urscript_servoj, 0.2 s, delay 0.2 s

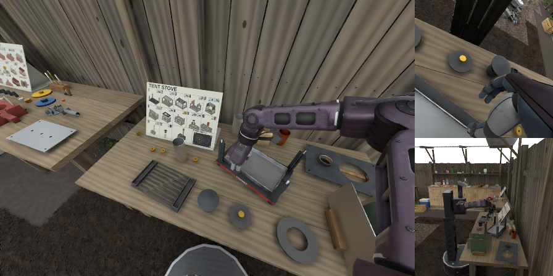R joints 107 30 -121 100 119 -64 -86, 446 -85 861, 28 -21 -94, -74 57 -35, 42, tips 13 12 104, 20 67 105, 5 67 105, -9 34 55, -18 33 50. Torso joints 585. Base. Head 8 46. Camera 133 6 1307, 69 9 -72, 13 -99 0
servoj([1.8641, 0.5211, -2.1047, 1.7475, 2.0815, -1.1146, -1.5030])
rq_move(121)
set_thumb([0.013, 0.012, 0.104])
set_index([0.020, 0.067, 0.105])
set_middle([0.005, 0.067, 0.105])
set_ring([-0.009, 0.034, 0.055])
set_little([-0.018, 0.033, 0.050])
set_torso([0.585])
set_base([0.000, 0.000, 0.0000])
set_head([0.1314, 0.7968])

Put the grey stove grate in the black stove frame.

servoj([1.8625, 0.5217, -2.1044, 1.7445, 2.0823, -1.1155, -1.5060])
rq_move(120)
set_middle([0.006, 0.068, 0.105])
set_base([-0.037, 0.085, 0.0017])
